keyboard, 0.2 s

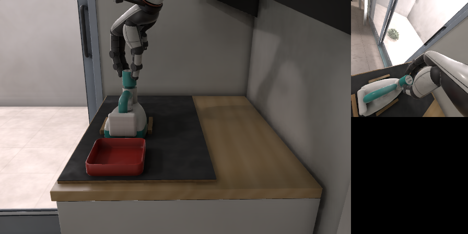R -132 194 861, 1 100 1, -66 0 75, 32, tips 22 38 176, 34 92 178, 9 92 178, -14 61 80, -31 60 72. Base. Camera 1157, 0 36 93, 100 -1 0

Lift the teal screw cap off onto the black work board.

> r1 s1 q7 x15 thumb -1 1 0
